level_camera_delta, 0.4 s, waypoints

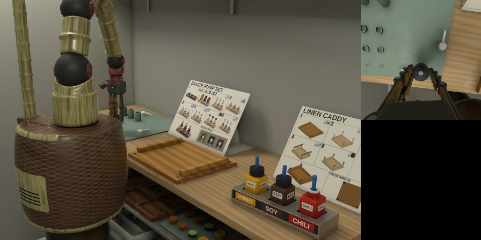R -312 558 2008, -1 100 0, 73 1 -69, 46. Base. Camera 664, 0 28 96, 100 0 0

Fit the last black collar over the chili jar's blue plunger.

R596470382499492500493
